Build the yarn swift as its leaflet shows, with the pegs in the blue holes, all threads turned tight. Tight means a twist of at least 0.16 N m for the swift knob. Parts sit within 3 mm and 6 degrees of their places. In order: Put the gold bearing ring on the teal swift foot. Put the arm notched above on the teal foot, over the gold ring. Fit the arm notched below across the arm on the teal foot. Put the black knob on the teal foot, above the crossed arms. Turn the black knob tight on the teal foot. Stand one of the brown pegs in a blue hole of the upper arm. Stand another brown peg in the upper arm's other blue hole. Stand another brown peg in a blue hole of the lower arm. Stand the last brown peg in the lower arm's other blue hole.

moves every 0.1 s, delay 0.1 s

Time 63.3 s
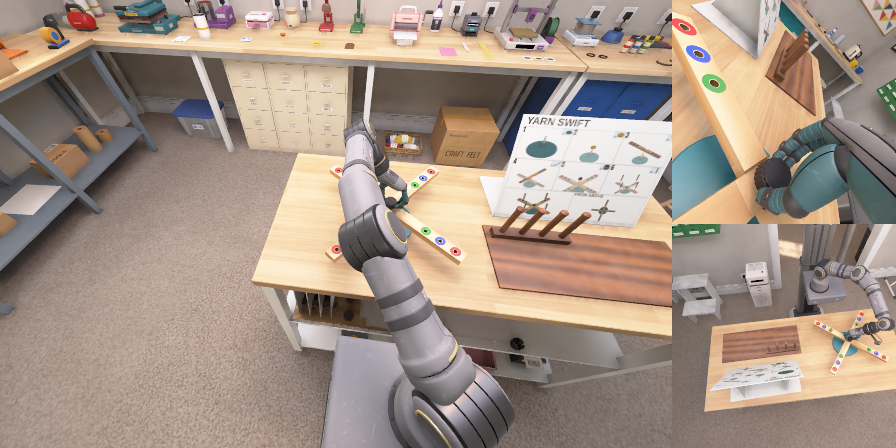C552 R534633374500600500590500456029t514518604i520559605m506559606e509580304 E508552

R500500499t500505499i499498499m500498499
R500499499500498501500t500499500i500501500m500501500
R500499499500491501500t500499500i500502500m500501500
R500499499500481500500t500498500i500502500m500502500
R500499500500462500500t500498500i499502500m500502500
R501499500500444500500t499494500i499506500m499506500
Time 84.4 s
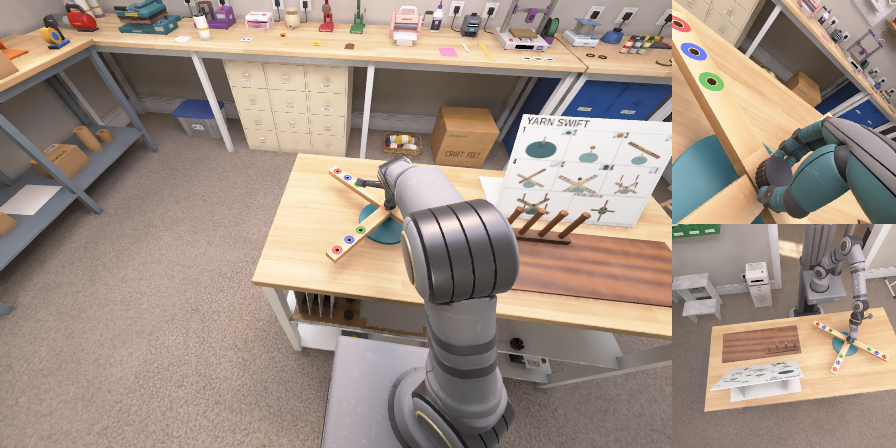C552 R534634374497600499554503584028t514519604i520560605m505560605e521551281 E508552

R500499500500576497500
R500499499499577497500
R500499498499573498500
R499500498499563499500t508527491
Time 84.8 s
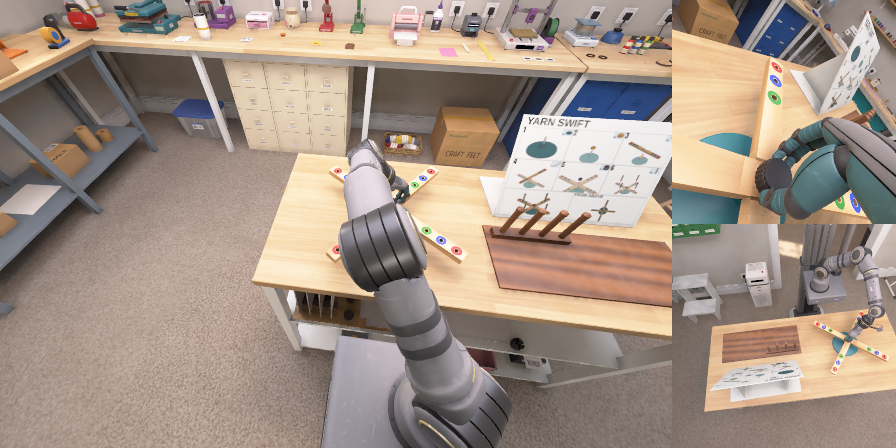C552 R535634374499600501598501519028t509518604i520558605m506559605e508564291 E508552

R501499500500500500500t512527491
hold
Rt516527491m498486495
hold
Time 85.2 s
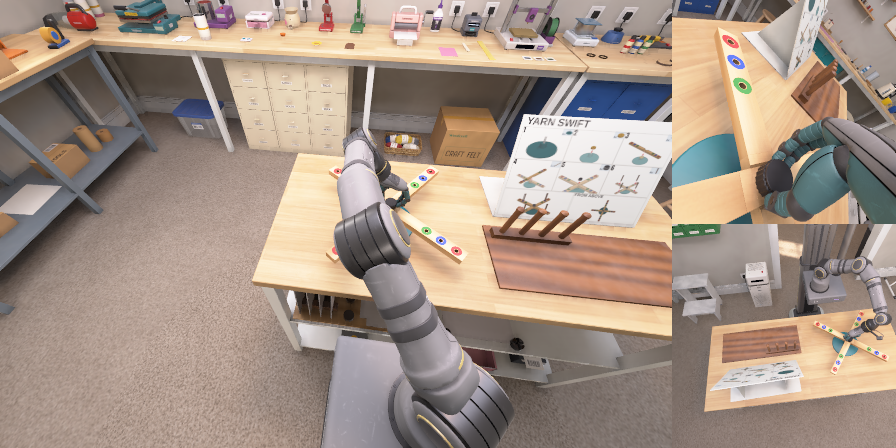C552 R535634374499600501599501490028t508518604i520558605m506559605e507570296 E508552

hold
R501499501500500500500
R501499501500504500500
R501499501500509500500
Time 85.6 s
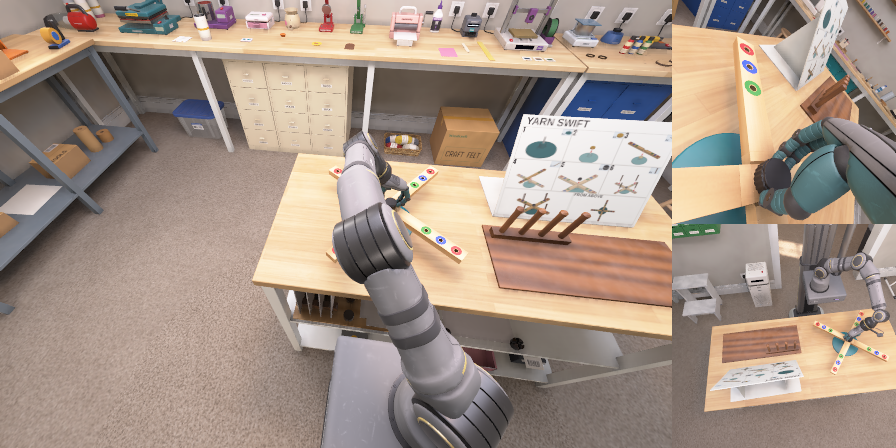C552 R535634374499600501600501499028t511518604i519558605m505558605e507568295 E508552

R501499501500512500500
R501499501500514500500t511528490m499488495
R501500500500500500500
Rt514528490
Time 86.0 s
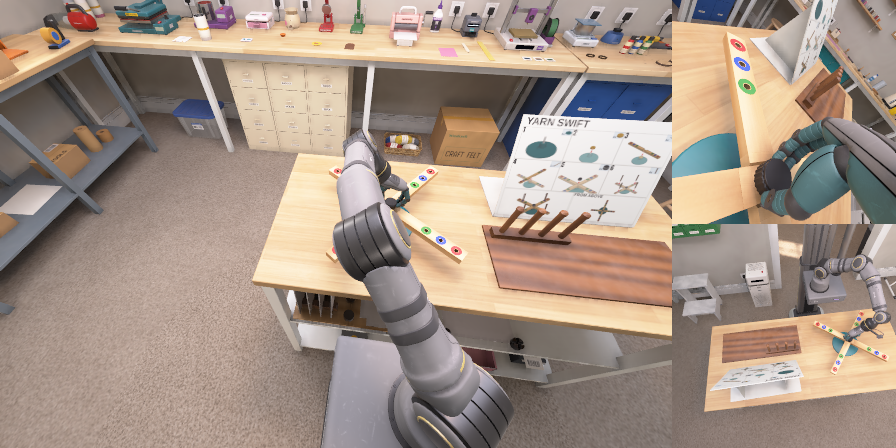C552 R535634374499600501599501489028t509518604i520558605m505559605e507571297 E508552

hold
hold
hold
R501499500499497500500t512525492i498488497m500489497
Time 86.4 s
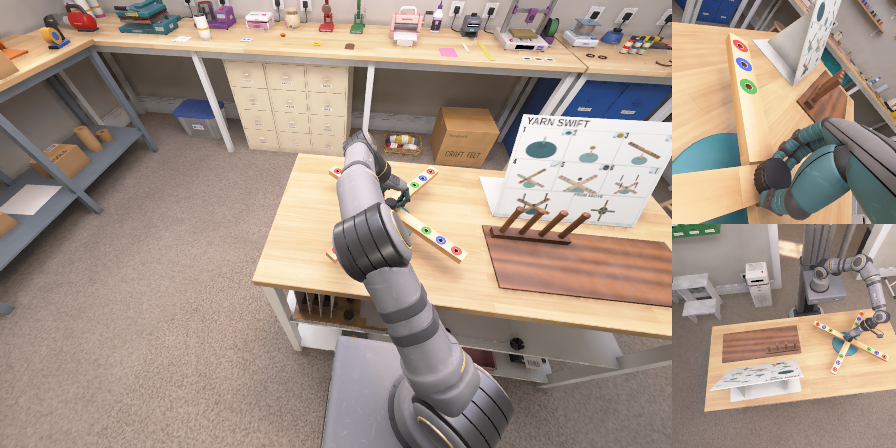C552 R535634374499600501600501493028t510518604i520558605m504558605e507570296 E508552

R501499500499494499500t506512498i499494499m500495499
R501499500499494499500t499500500i500501500m500501500
R501497500t499499500
R500489500t500499500i500502500m500502500
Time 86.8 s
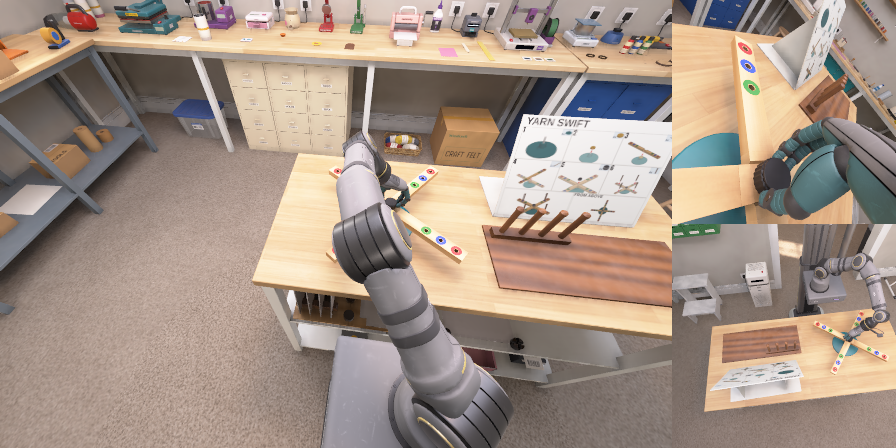C552 R535634374500600500600500499030t511517604i520559606m504559605e507569295 E508552

R501479498t501498500i500502500m500502500
R501473491t501497500i500504500m500504500
R502472482t501492500i500508500m500509500
R501479478t502494500m501507500
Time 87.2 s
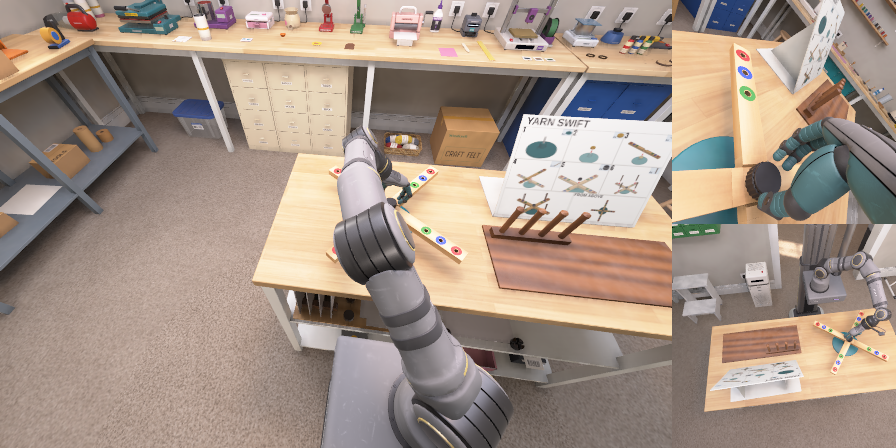C552 R535629373500600500600500500035t510515604i520562606m504562605e507567293 E508552

R501487480t502496500
R501494486t501499500
R501498493t501500500
hold
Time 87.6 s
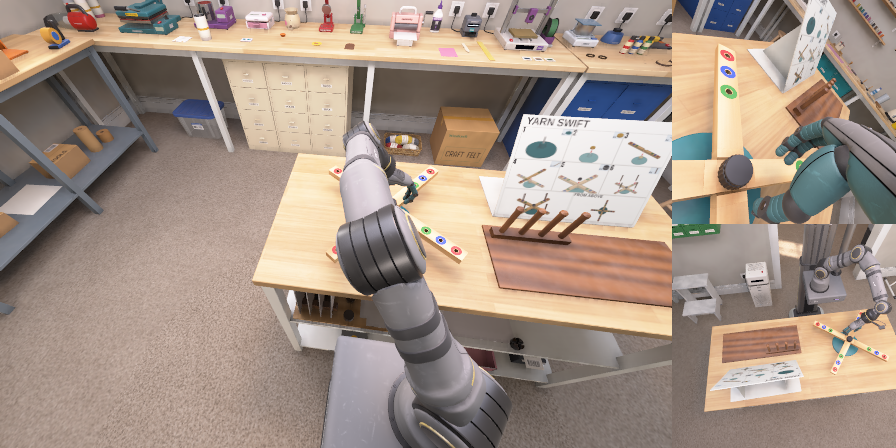C552 R535624367500600500600500500047t512509604i520569606m505569605e508561288 E508552

hold
Rt500501500
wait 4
R502499500
hold
hold
B500497500
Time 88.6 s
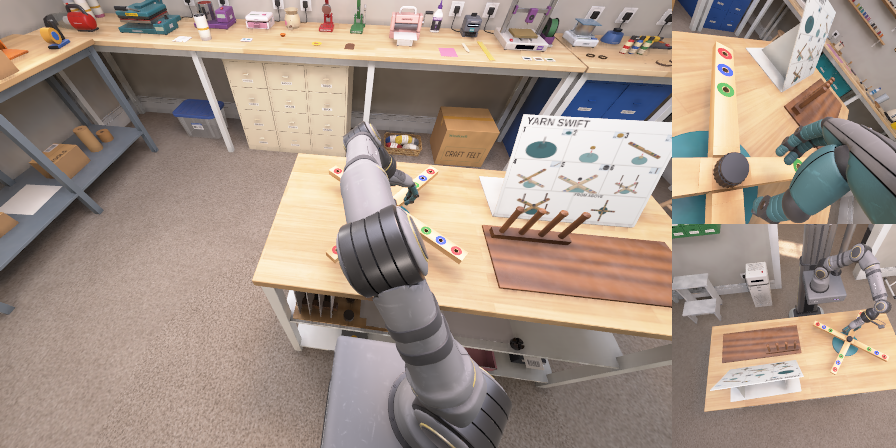C552 R535624366500600500600500500046t513510604i520569606m505569605e508561287 E508552

B500489500
B500477500
B500465500
B500454500
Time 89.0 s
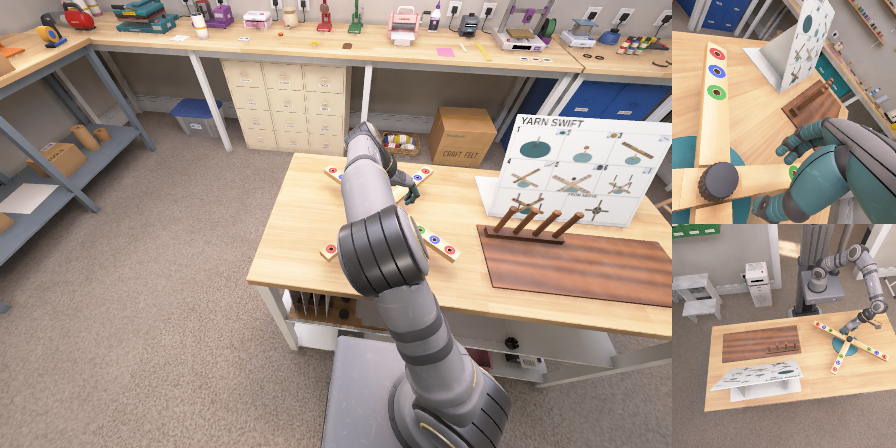C552 R542626370500600500600500500046t513510604i520569606m505569605e514562291 E508552

B500446500
B500440500
B500436500
B500435500
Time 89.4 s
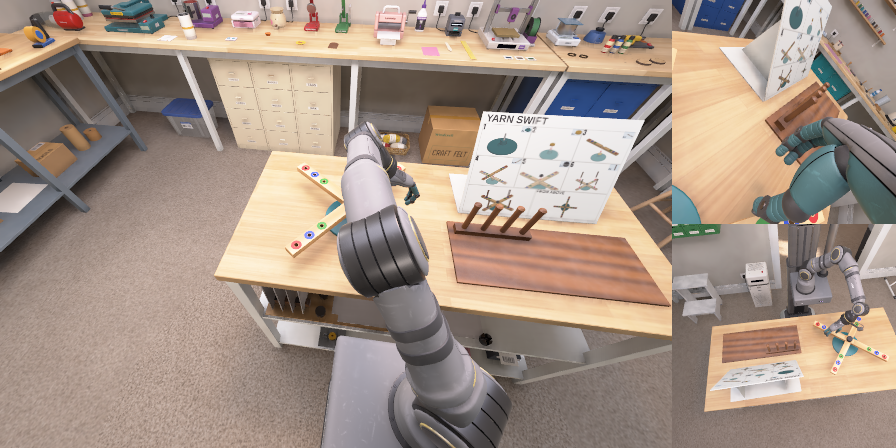C552 R544627370500600500600500500046t513510604i520569606m505569605e514564291 E508552

B501436500
B501440500
B500445499
R500500500 B499453499
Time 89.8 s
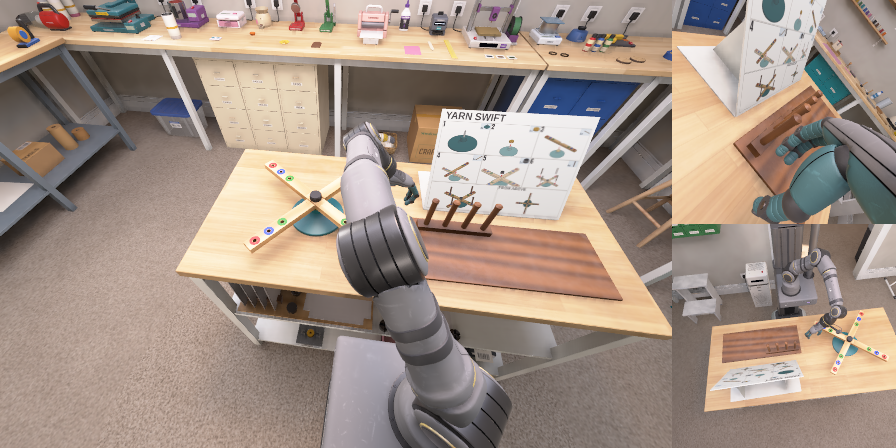C552 R543626367500600500600500500046t513510604i520569606m505569605e513563288 E508552

B500464500
B500475500
B500487500
hold
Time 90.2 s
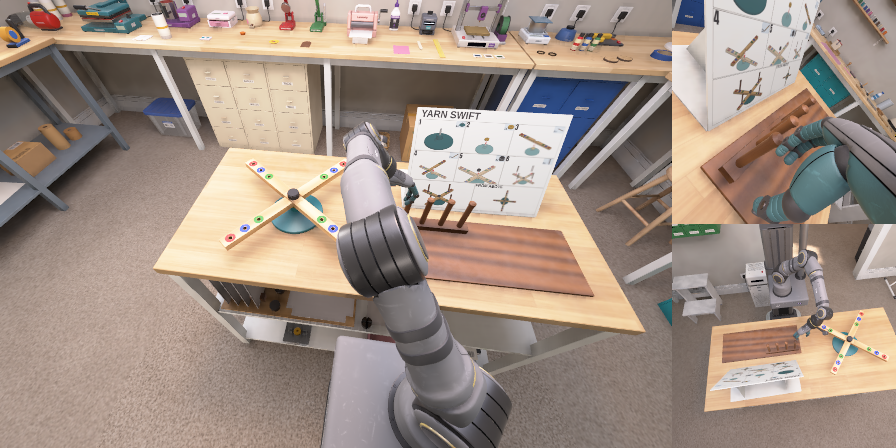C552 R542627368500600500600500500046t513510604i520569606m505569605e514564289 E508552

hold
hold
hold
R502498500
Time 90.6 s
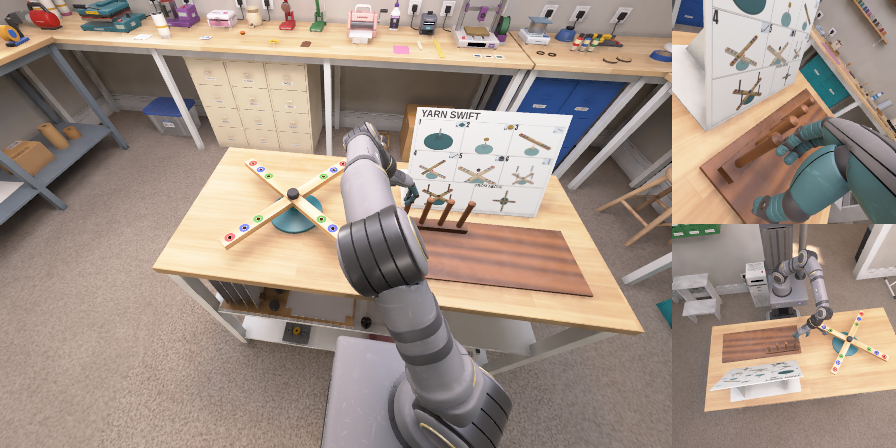C552 R541627368500600500600500500046t513510604i520569606m505569605e515563289 E508552

R507491498
R515484496t500503500i500497500m500497500
R533482490t500505500i500495500m500495500
R551485484t500505500
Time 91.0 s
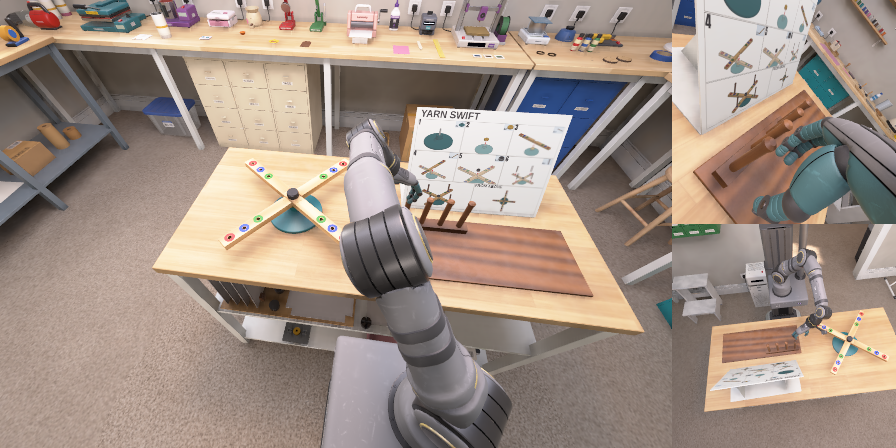C552 R544624368500600500600500500044t513511604i520567606m505567605e515562288 E508552

R565491480t500505500i500495500m500495500
R572496478t500504500i500495500m500496500
R574499477501500500500t500501500i500499500m500499500
R576500478504499500500t500506499i500496499m500497499
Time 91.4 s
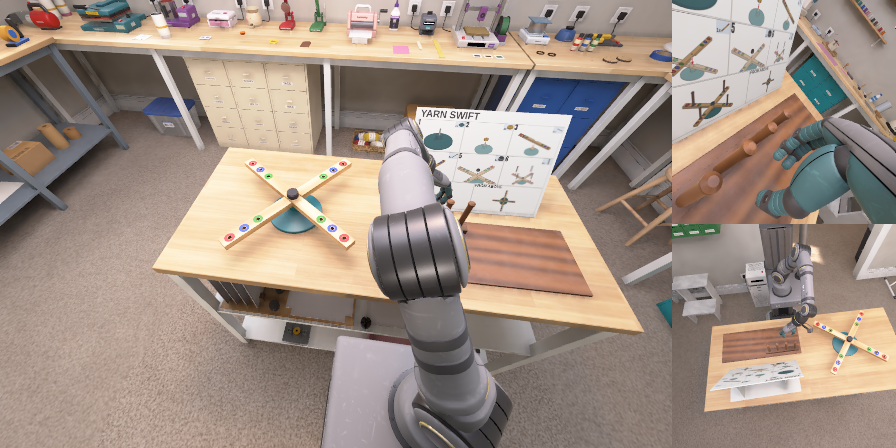C552 R563621362500600500600500500033t513516604i520561606m505562605e522557284 E508552

R576500478509498501500t500501500i500499500m500499500
R577500479514497502500t500506499i500496499m500497499
R577500480517496502500t501514497i499492499m500493499
R577501482519495502500t500499500i500501500m500500501
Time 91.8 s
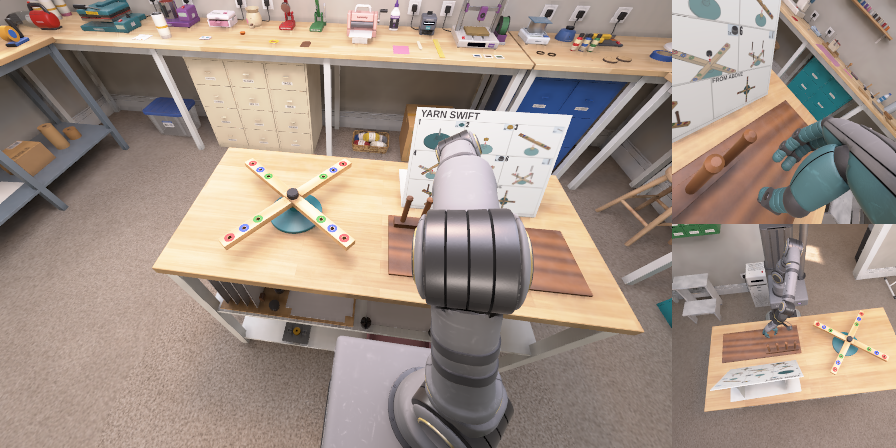C552 R586621356498599510600502503026t513520604i520559605m505560605e531551279 E508552

R577501485520495503500t500496501m500502501
R578501487520495503500
R579501489520496503500
R579500491521496502500
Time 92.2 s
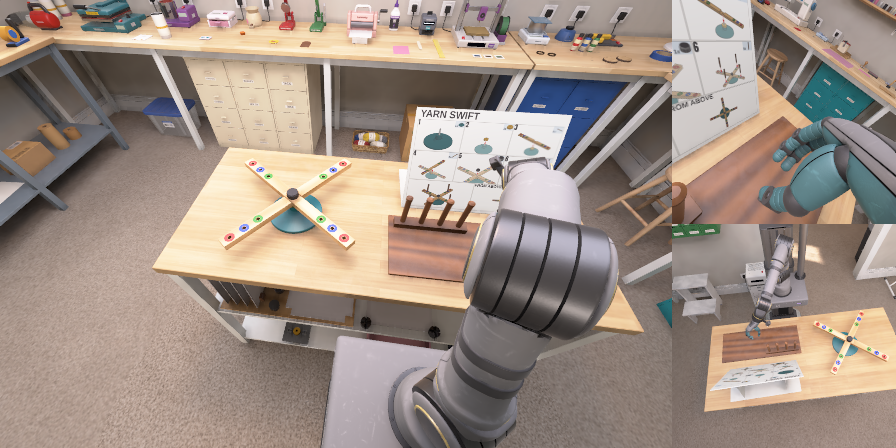C552 R607621350493595530600505507028t513519604i520560605m505560605e537548274 E508552

R580500493521496501500e543507509
R580499495520496501500e549510509
R580500497520497501500e557515507
R581501500521496501500e565520502
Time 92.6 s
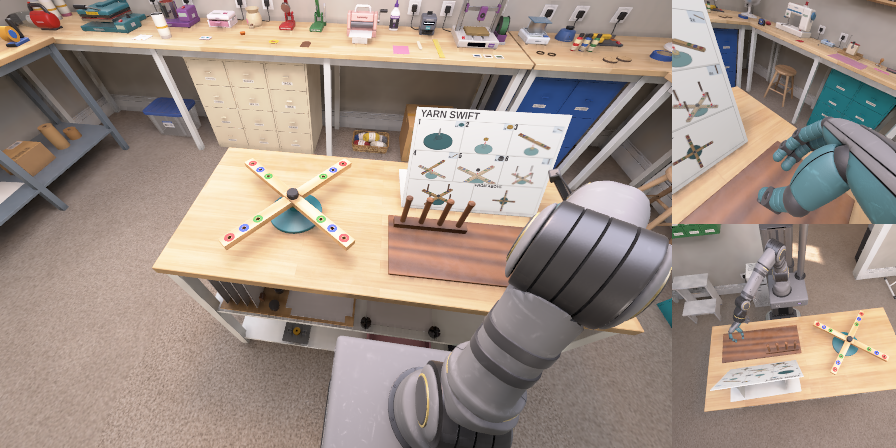C552 R631621348489587549599505513029t513519604i520560605m505560605e550549277 E508552

R581501502522496502500e569527499
R581500504522496502500e570535498
R580500506523495503500e569545499
R579502507522495503500
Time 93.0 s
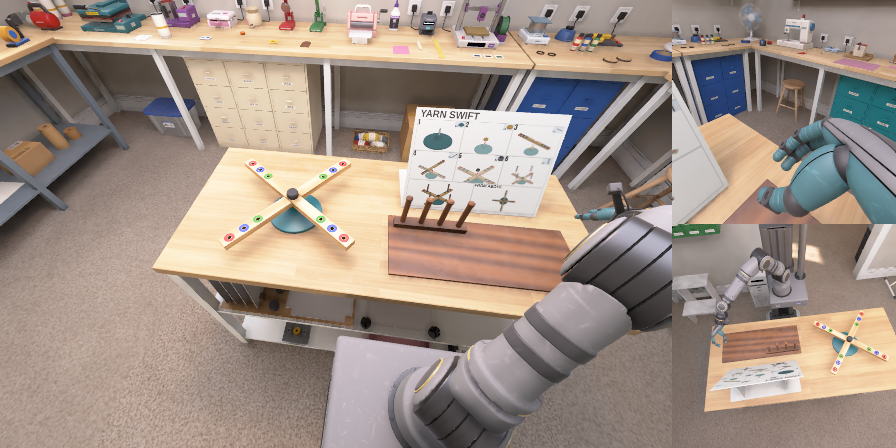C552 R656621349486575565598503518029t513519604i520560605m505560605e570557278 E508552

R572508507521495502500
R563513506519496502500
R544517505515497501500
R527517504511498501500
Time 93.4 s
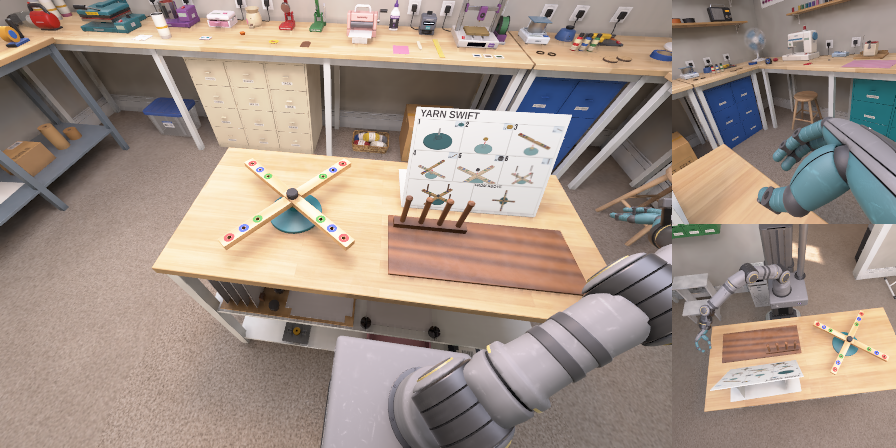C552 R678623350481560578597501523029t513519604i520560605m505560605e589574278 E508552

R512513503507498501500
R505507502
hold
R500501502501500500500
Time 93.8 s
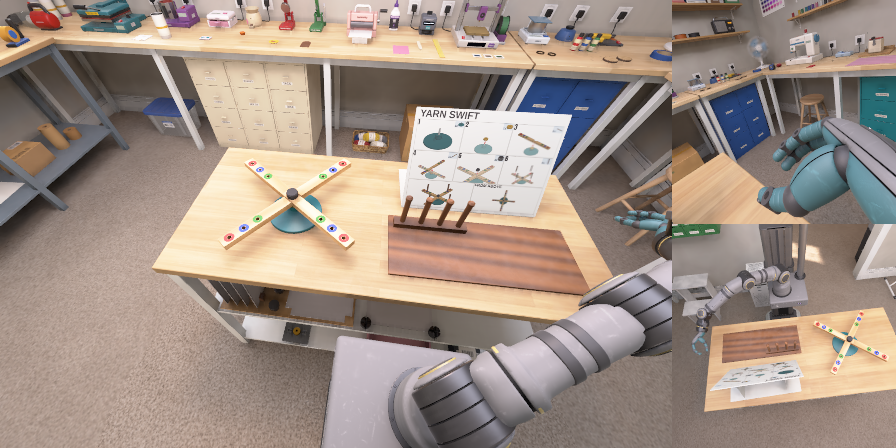C552 R682627351479554582597501525029t513519604i520560605m505560605e596585277 E508552

hold
hold
R489498499497499498500
R477496497494497496500
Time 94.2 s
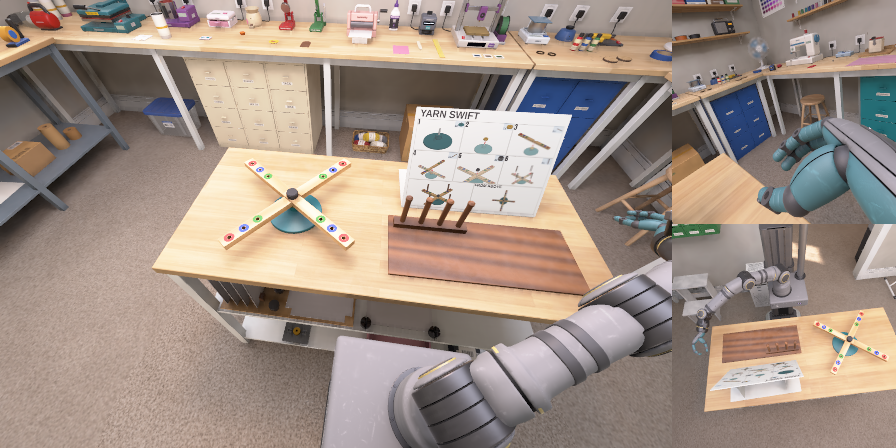C552 R683627351479553582597500525029t513519604i520560605m505560605e596586277 E508552

R458492495489495494500
R443490493486494492500
R432488493483492491500
R427488494481492490500
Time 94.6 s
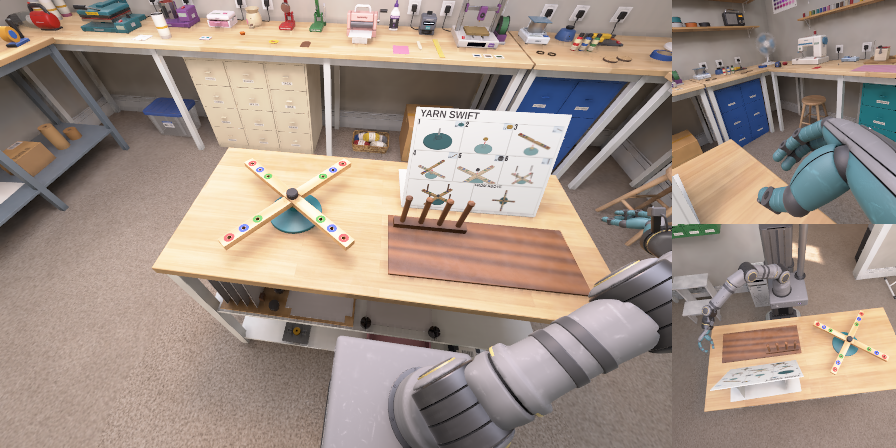C552 R670625350479563575596497529029t513519604i520560605m505560605e590574276 E508552

R424488496480491489500
R424489499480491489500
R423488503480491489500
R424488507479491489500
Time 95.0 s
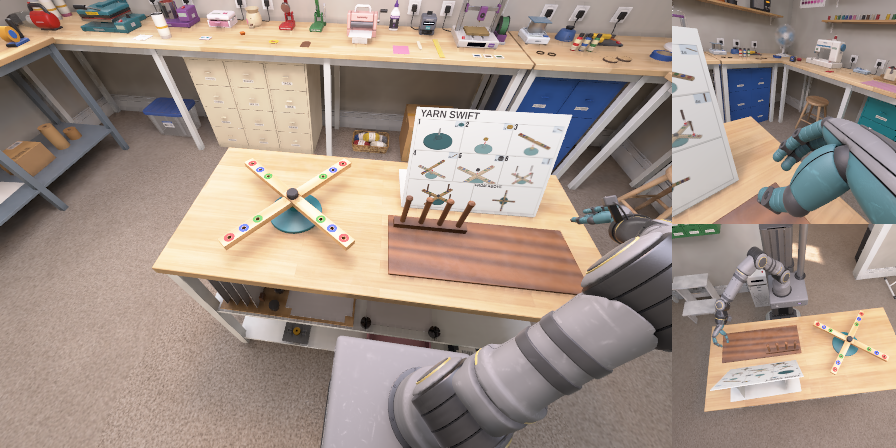C552 R647622348482579558592493538029t513519604i520560605m505560605e574557273 E508552

R424488512479491489500
R425488517480491489500
R427488521481491490500
R428488525481491489500
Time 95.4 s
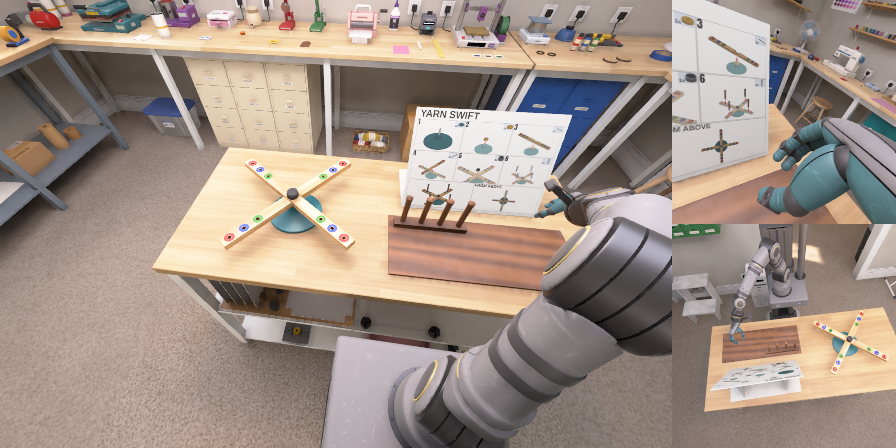C552 R623619352487592537587493549029t513519604i520560605m505560605e556549272 E508552

R430489529481491489500
R433490532481492488500
R439496531482493489500
R448503527484494490500
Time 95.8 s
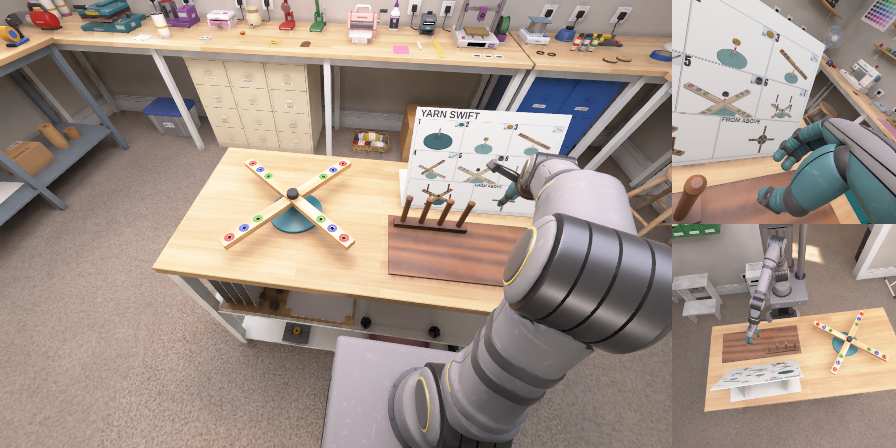C552 R602616360495598517581495558029t513519604i520560605m505560605e546547272 E508552

R463509520488495492500
R477512512492497495500
R489510506495498497500
hold
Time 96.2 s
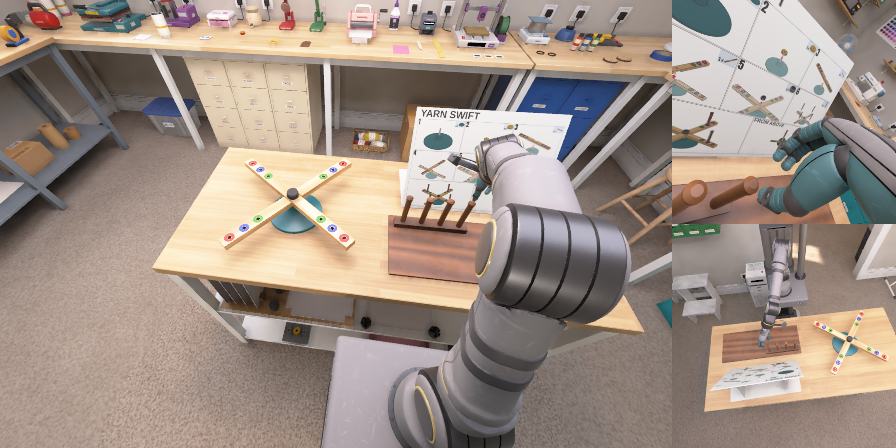C552 R593620367502600504577496564029t513519604i520560605m505560605e546549278 E508552

hold
R500501501
hold
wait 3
R500507500
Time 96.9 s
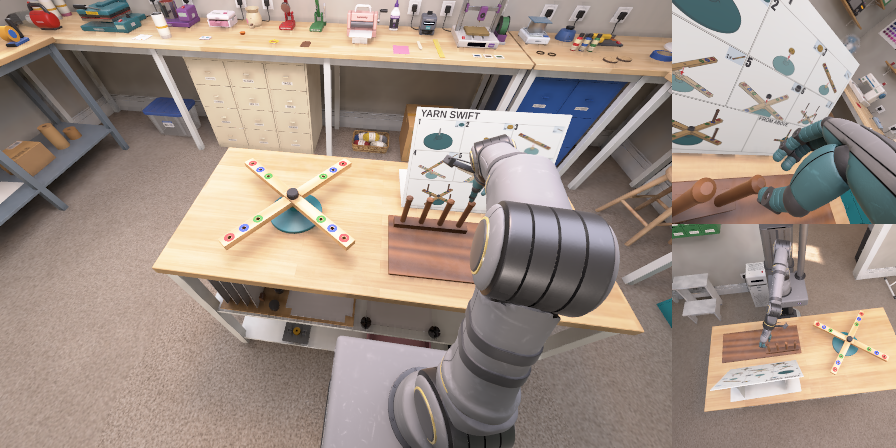C552 R590620366503600502577497563029t513519604i520560605m505560605e541549278 E508552

R500515499
R500523499
R500527499t500503500i500498500m500497500
R500524500t500506500i500496500m500495500
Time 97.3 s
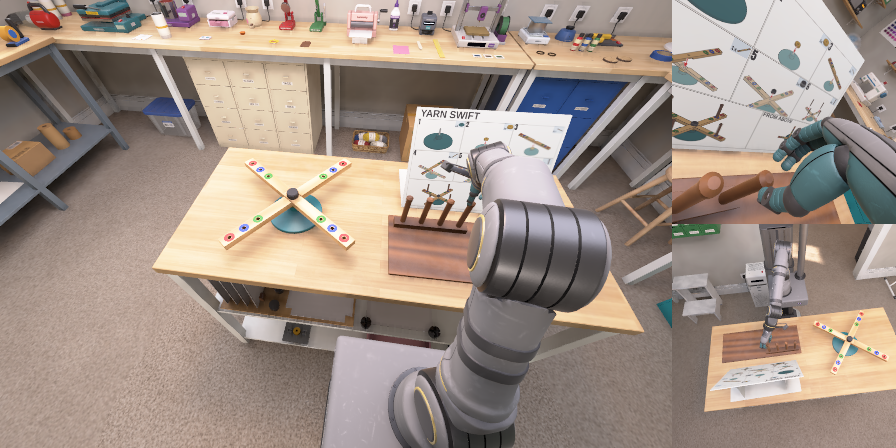C552 R590625366503600502577497563029t513519604i520560605m505560605e541550279 E508552

R500518500i500496500m500495500
R500511500t500505500i500496500m500495500
Rt500504500i500496500m500495500
Rt500504500i500496500m500495500
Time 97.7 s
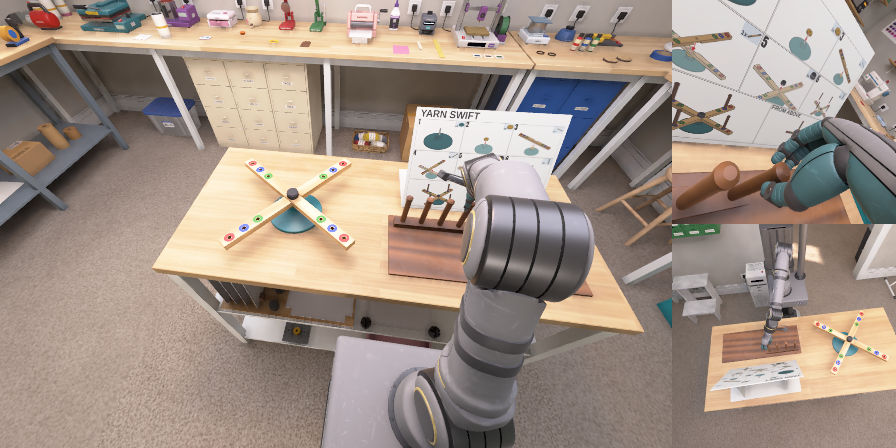C552 R590630366503600502577497563018t513525605i520556605m505554605e540551282 E508552

Rt500504500i500496500m500495500
Rt500504500i500496500m500495500
Rt499500500i500495500m500499500
Ri500495500m500500499
Rt500504499i500499500m500497499
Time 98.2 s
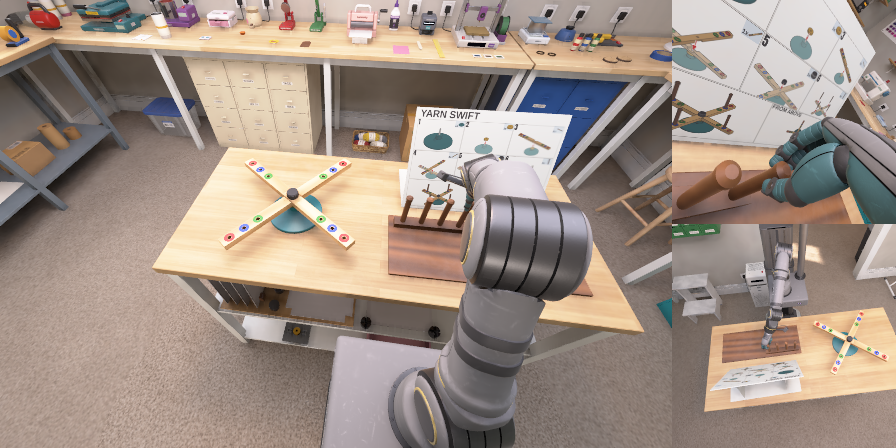C552 R590631366503600502577497563011t513527605i520551605m505550606e540551282 E508552

Rt501510497i500499499m500495498
Rt501512497m500494498
Ri499497499
Ri499496499
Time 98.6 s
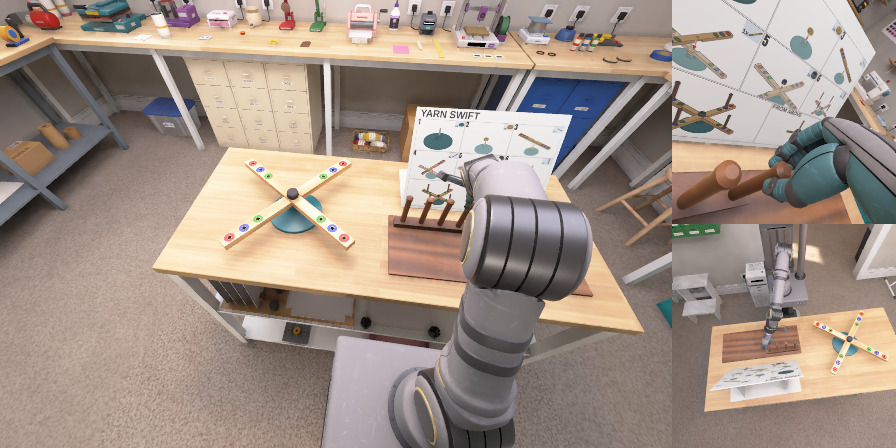C552 R590631366503600502577497563009t513528605i520551605m506550606e540551282 E508552

R501497500
R501488500
R500476499t501510497m499494498
R497461493
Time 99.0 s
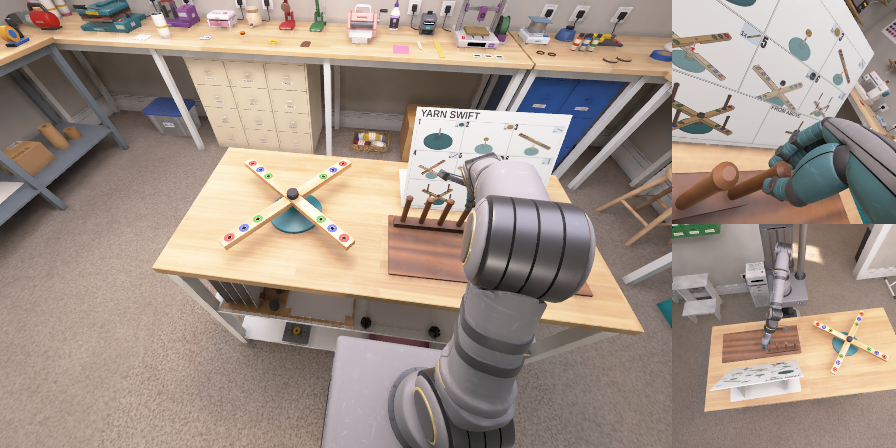C552 R590629366503600502577497563009t513529605i520550605m506550606e540551282 E508552

R494451485i499496498
R489456473
R486468464
R486482466t501512496i499495498m500494497
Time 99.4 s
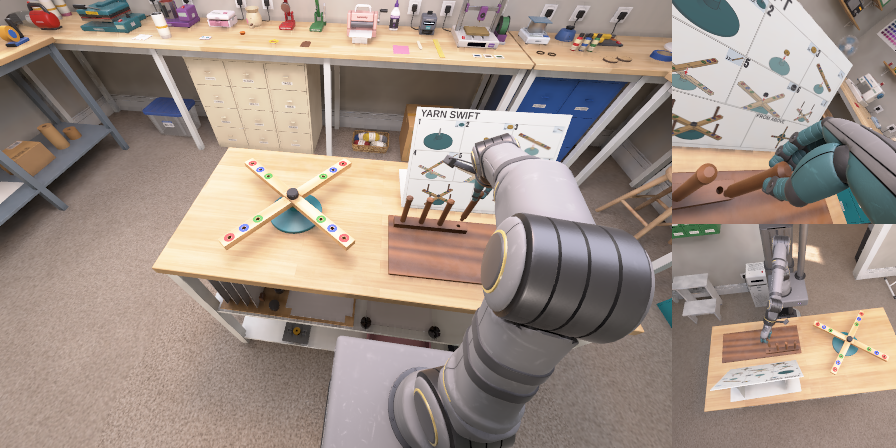C552 R587616361503600502577496563009t513529605i520550605m505549606e541547273 E508552

R489492473m500493497
R493497484
hold
hold
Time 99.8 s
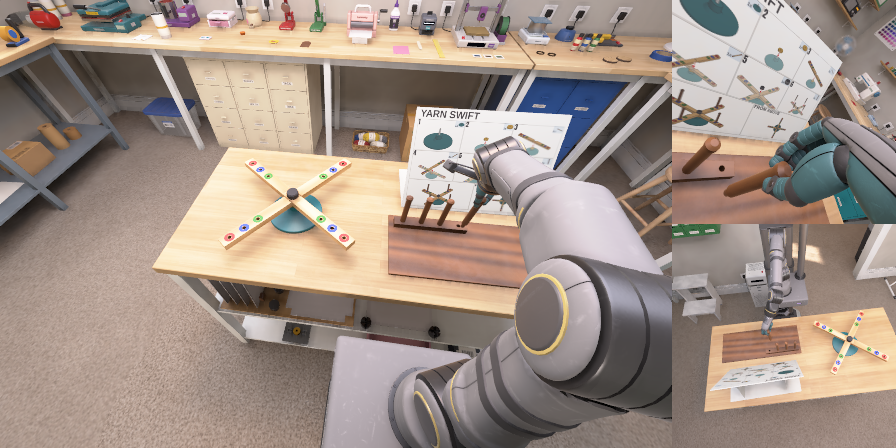C552 R584613353503600502577496563008t514529605i520550605m505549606e543545261 E508552

hold
hold
B500501500
B500506500
B500516500
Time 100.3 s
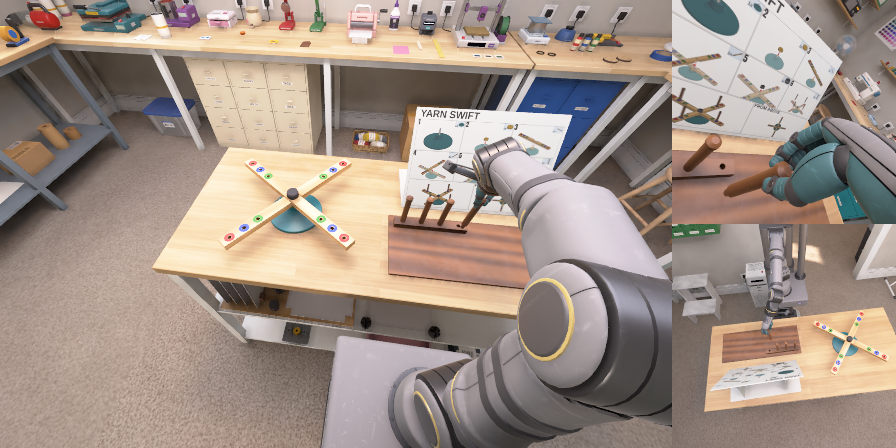C552 R584613352503600502577497563008t514529605i520550605m505549606e543545260 E508552

B500527500
B500538500
B500548499
B500555499
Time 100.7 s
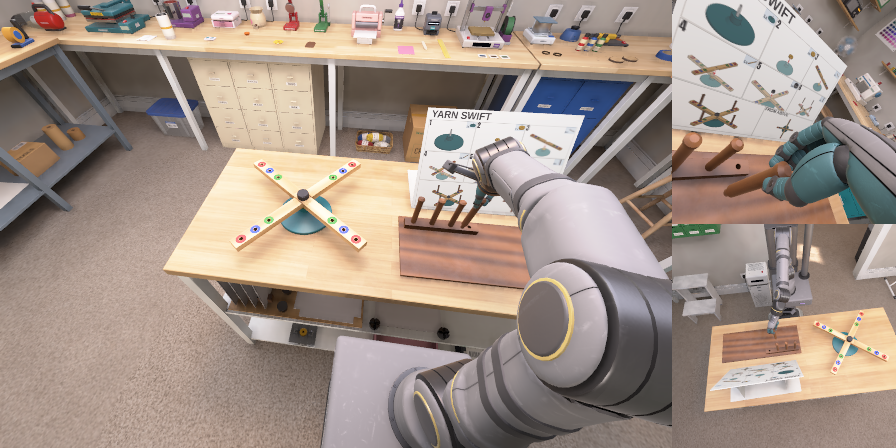C552 R583615357503600502576497564008t514529605i520550605m505549606e543547264 E508552

B500561499
B500565500
B500566500
B500565499
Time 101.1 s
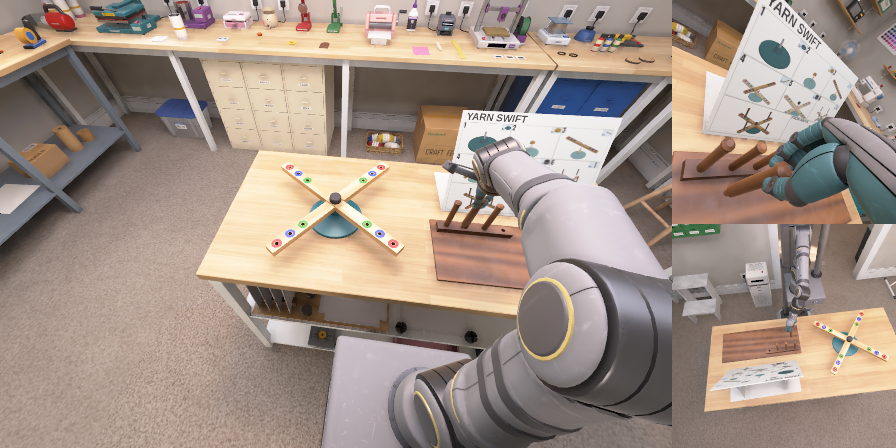C552 R579614354503600502576497564008t514529605i520550605m505549606e540546261 E508552

B500563499
B500559499
B500552500
Rt499512496 B500544500
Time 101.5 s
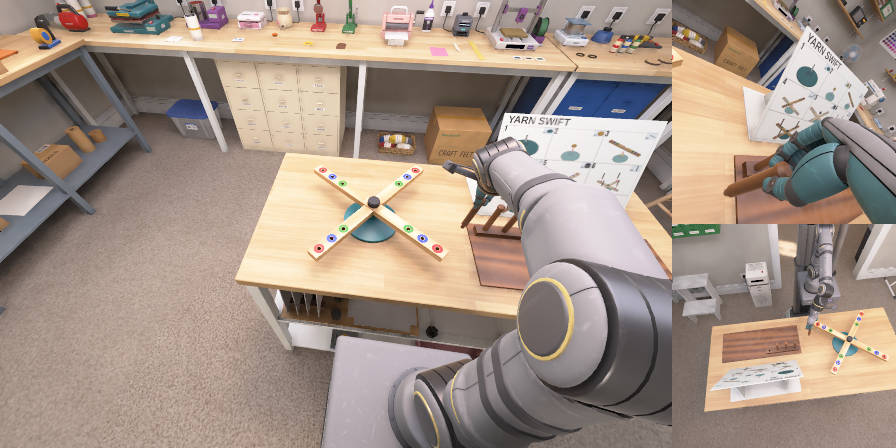C552 R582614355503600502577496563008t514529605i520550605m505549606e542546262 E508552

B500534500
B500524499
B500512499
hold
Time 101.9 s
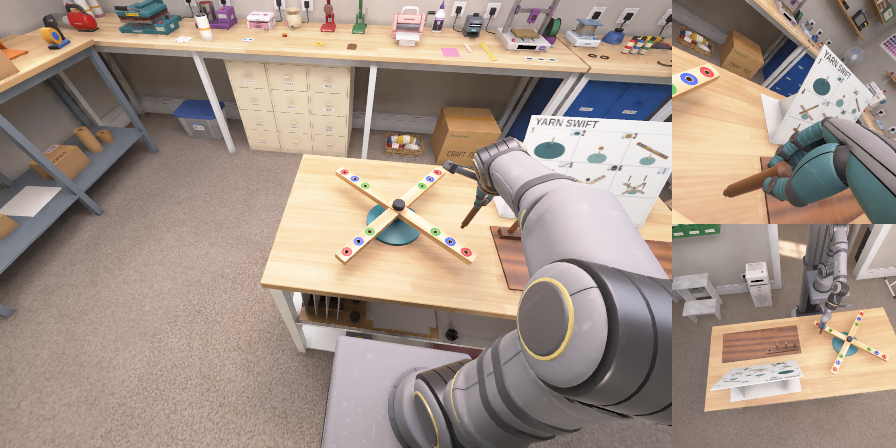C552 R586612353503600502577496563008t513529605i520550605m505549606e546544261 E508552

hold
R499491502500498500500 B500500500
R493482505500496500500
R481475514500492500500
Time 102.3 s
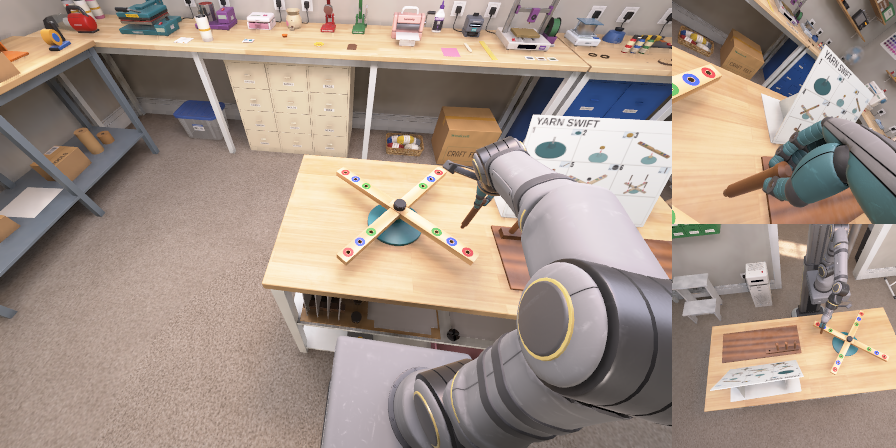C552 R586612353503600502577497564008t513529605i520550605m505549606e545544261 E508552

R469473524500488500500
R457478533500484500500
R449484539500483500500
R445490542500482500500
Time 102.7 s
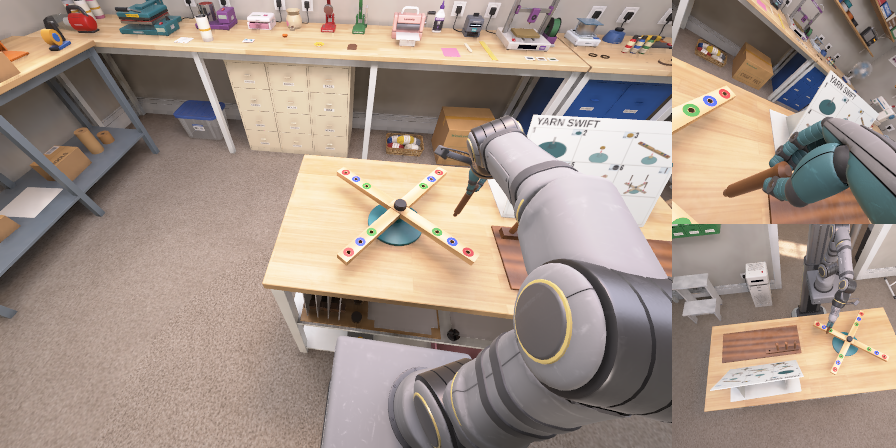C552 R578604359503600502570496572008t513529605i520550605m505549606e545544262 E508552

R444494543500482501500
R444497543500482501500
R444499543501482501500
R444500543501482500500
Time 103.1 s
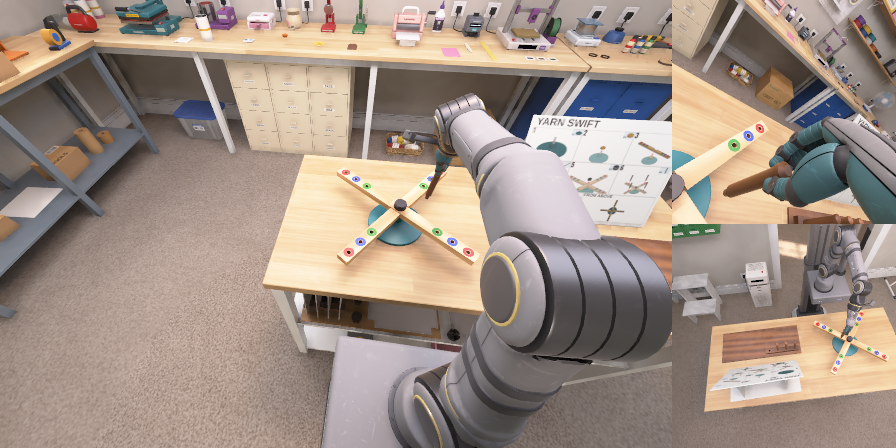C552 R561604373502600502553497585008t513529605i520550605m505549606e543548271 E508552

R444500543501482500500
R444500542500482500500
R444500542500482501500
R444502542500482501500
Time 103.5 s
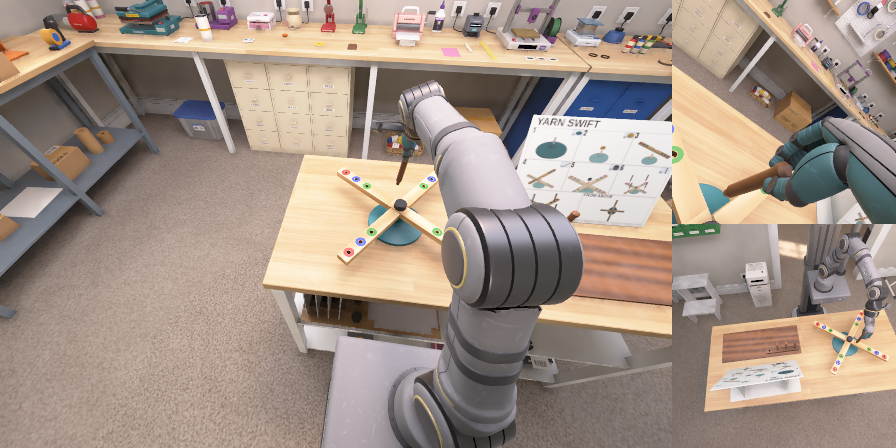C552 R543604386502600503536497593008t513529605i520550605m505549606e538552281 E508552

R446503541501482501500
R452508537501484501500
R460511531501486501500
R472514522501490501500
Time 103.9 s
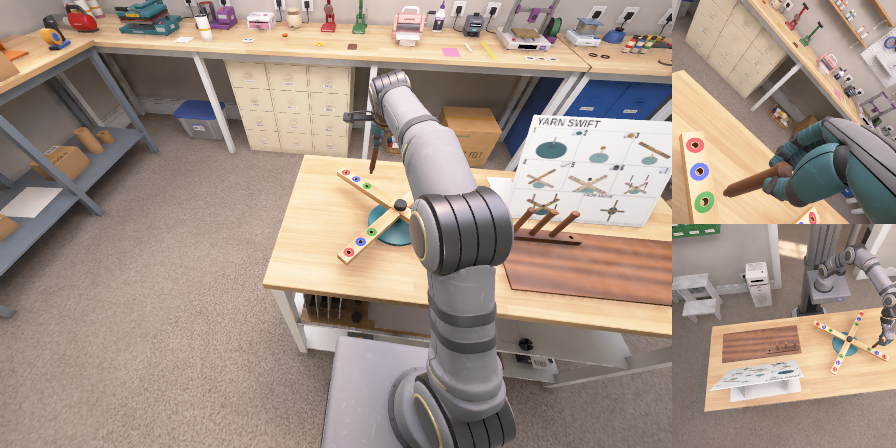C552 R526605399501600503518497598008t513529605i520550605m505549606e534560294 E508552

R483513513501493500500
R492509506
R497505502500498500500
hold
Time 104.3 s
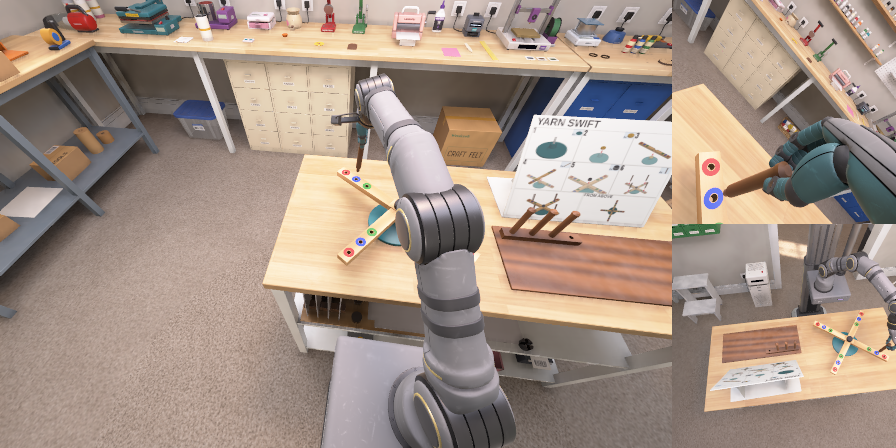C552 R519609404501600504508496600008t513529605i520550605m505549606e533565299 E508552

R501500500
hold
hold
R498505500499500498500
R494511499498500495500
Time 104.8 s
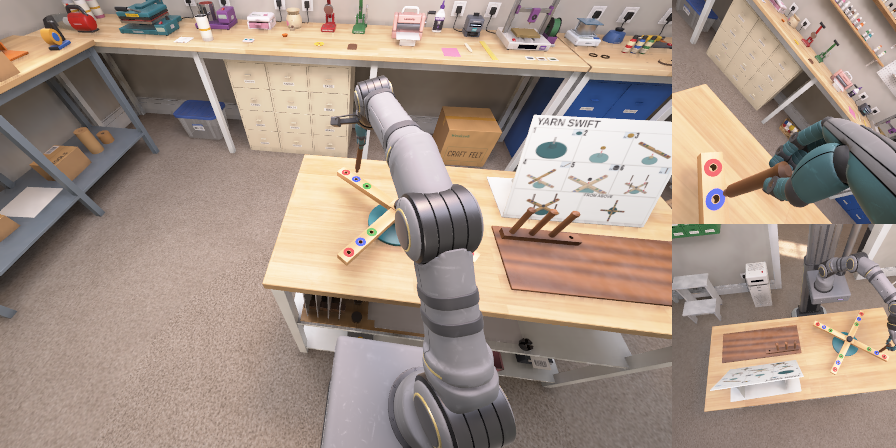C552 R518609405501600503508497600008t513529605i520550605m505549606e533566300 E508552

R494515500498500494500
R496515500498500495500
R499513500
R500511499
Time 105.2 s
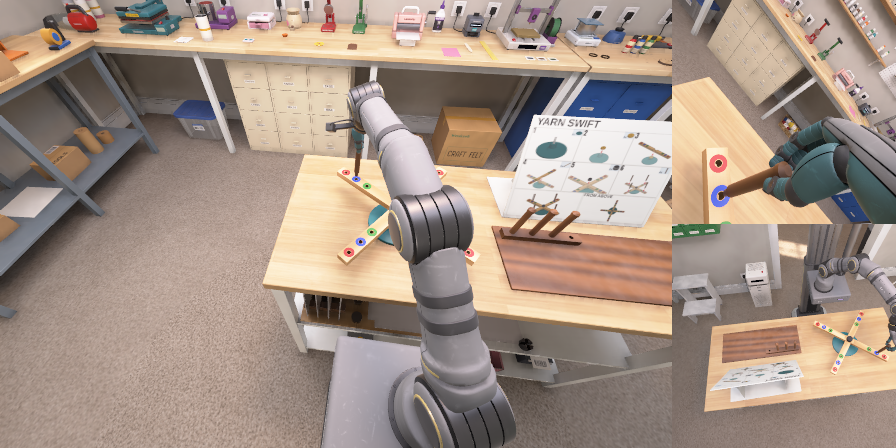C552 R517613405506600501507498600008t513529605i520550605m505549606e531567301 E508552

R500511499
R501511500
R501511500
R501510500
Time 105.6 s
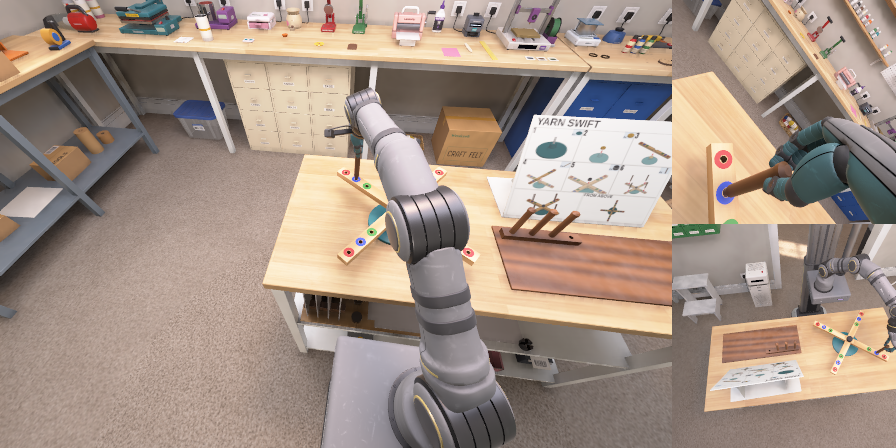C552 R517617404507600501507499600008t513529605i520550605m505549606e530568301 E508552

R501507500
hold
hold
hold
